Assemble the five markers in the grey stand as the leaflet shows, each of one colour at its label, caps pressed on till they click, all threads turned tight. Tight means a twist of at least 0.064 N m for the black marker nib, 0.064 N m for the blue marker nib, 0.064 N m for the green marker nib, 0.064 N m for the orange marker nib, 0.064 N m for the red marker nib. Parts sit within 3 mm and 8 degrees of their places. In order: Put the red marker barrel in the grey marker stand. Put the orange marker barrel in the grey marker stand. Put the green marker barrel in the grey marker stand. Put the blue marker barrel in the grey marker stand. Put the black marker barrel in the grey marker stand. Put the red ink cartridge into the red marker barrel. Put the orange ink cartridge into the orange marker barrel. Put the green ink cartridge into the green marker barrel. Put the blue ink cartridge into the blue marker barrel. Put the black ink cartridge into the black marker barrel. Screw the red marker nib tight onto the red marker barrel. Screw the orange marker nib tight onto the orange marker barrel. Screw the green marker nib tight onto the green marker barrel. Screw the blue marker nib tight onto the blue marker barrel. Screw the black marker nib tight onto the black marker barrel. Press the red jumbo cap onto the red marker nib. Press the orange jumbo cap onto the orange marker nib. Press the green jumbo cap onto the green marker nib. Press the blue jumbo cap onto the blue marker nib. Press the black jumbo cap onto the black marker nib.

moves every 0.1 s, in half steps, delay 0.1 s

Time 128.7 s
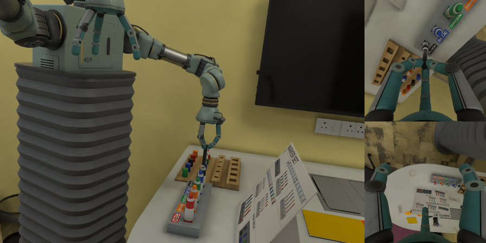C512 R448506448500600500554501584142t500418647i571541647m429541647e392469411 L526586537501600501441501419008t500510646i511493646m489494646e525518606

L495508496
L498510499
L498510501
L497512503
L497510503
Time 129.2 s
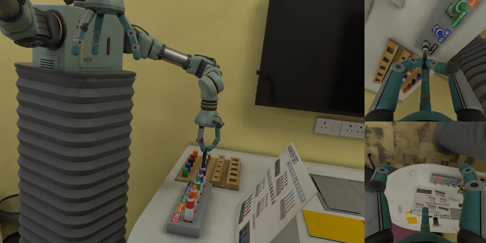C512 R448506448500600500554501584142t500418647i571541647m429541647e392469411 L526588536502600504441505419008t500510646i511493646m489494646e525519604

L498512501
L498510501
L498512499
L499510502
L499510502
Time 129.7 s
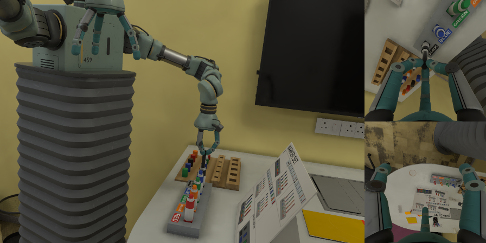C512 R448506448500600500554501584142t500418647i571541647m429541647e392469411 L526592536502600504441505419008t500510646i511493646m489494646e524521603

L499510502
L498510501
L498512501
L498512501
L498512501i487507492m514507492
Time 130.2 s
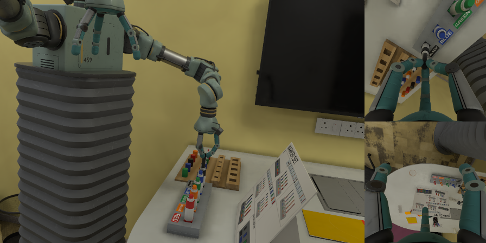C512 R448506448500600500554501584142t500418647i571541647m429541647e392469411 L526595537502600504441505419008t500510646i511493646m489494646e524523603

L498510499
L500510500
L499510502
L498510501
L498510501
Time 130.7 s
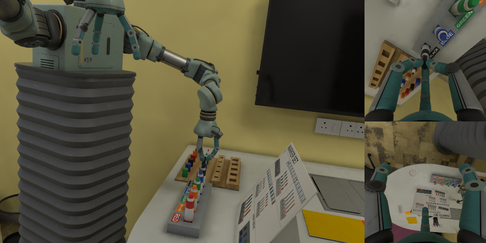C512 R448506448500600500554501584142t500418647i571541647m429541647e392469411 L526598537502600504441505419008t500510646i511493646m489494646e523524603

L498512501
L499512502
L498512501
L498510501
L498510501
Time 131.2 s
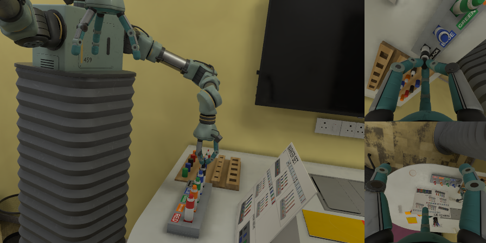C512 R448506448500600500554501584142t500418647i571541647m429541647e392469411 L526601536502600504441505419008t500510646i511493646m489494646e523526603

L499510502
L499510502
L498512501
L498508501
hold
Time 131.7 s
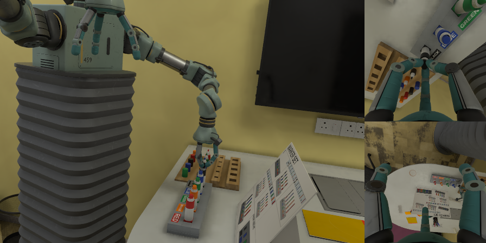C512 R448506448500600500554501584142t500418647i571541647m429541647e392469411 L526604536502600504441505419008t500510646i511493646m489494646e522528602

hold
hold
Lt500496498i493504497m507503496
Lt500501500i499500500m501500500
Lt500501500i501499500m499499500
Lt500503500i502499500m498499500
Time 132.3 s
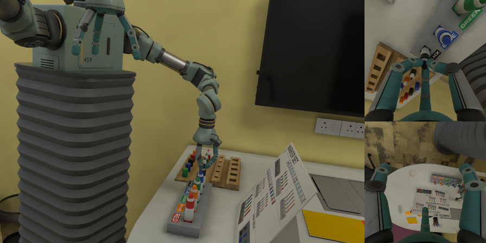C512 R448506448500600500554501584142t500418647i571541647m429541647e392469411 L526604536502600504441505419011t500512646i513493646m488493647e522528602

Lt500503499i503498499m497498499
Lt500509500i507496500m493496500
Lt500517500i514492500m486492500
Lt500516501i512493501
hold
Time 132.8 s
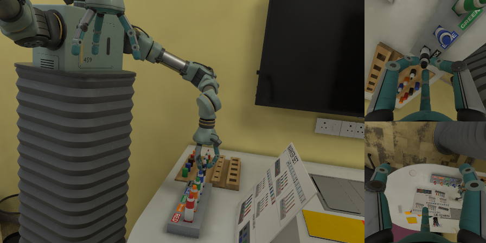C512 R448506448500600500554501584142t500418647i571541647m429541647e392469411 L526604536502600504441505419038t500527646i524486646m477487646e522528602

Lm496497500
hold
hold
L498486501
L498464501
L501440517500492500500
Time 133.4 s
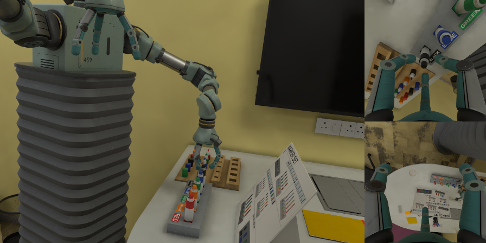C512 R448506448500600500554501584142t500418647i571541647m429541647e392469411 L526603536502600504441505419047t500531647i527485647m473484646e523526602

L505424541499476498500
L510434574499456498500
L514462602499438498500
L517494622498428499500
L517512628496424499500
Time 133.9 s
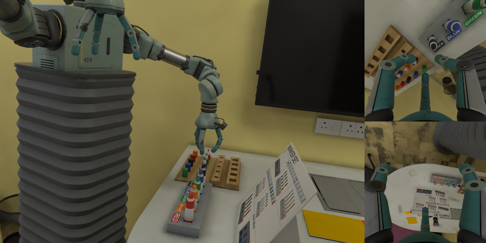C512 R448506448500600500554500584142t500418647i571541647m429541647e392469411 L528591550502600504468505406047t500531647i527485647m473484646e520520620

L518520626496424499500
L518524626498424499500
L518526626498424499500
L518524626499422498500
L518524624499422498500
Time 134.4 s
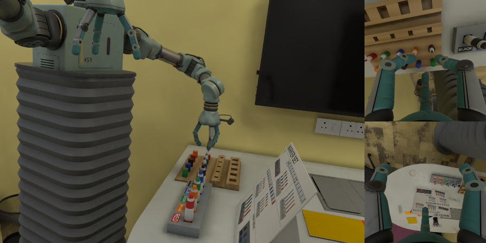C512 R448506448500600500554501584142t500418647i571541647m429541647e392469411 L533596580501600502528502404047t500531647i527485647m473484646e508517644

L518524624499424498500
L518524624498424499500
L518524626498424499500
L516524625498424499500
L516524623499424498500
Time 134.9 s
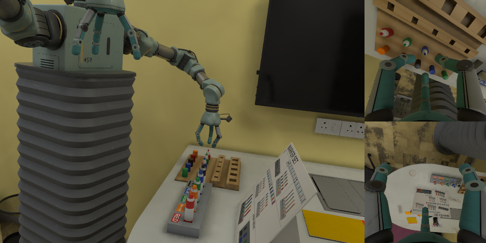C512 R448506448500600500554501584142t500418647i571541647m429541647e392469411 L537603608500600501579501438047t500531647i527484647m473484646e498509657

L515526619498424499500
L514530608498424499500
L512534589498430499500
L507536560500440500500
L503530534500458500500
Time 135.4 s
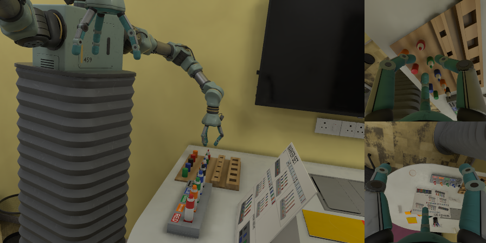C512 R448506448500600499554501584142t500418647i571541647m429541647e392469411 L541610633500600500600500493047t500531647i527484647m473484646e494506661

hold
hold
hold
hold
hold
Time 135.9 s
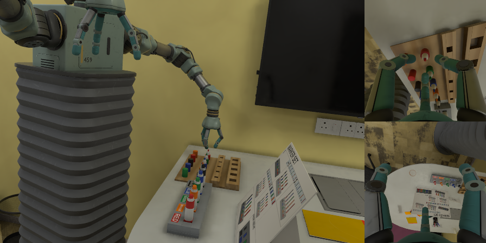C512 R448506448500600499554501584142t500418647i571541647m429541647e392469411 L542613636500600500600500506047t500531647i527484647m473484646e494508661

hold
hold
L497496497
hold
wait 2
L498514501
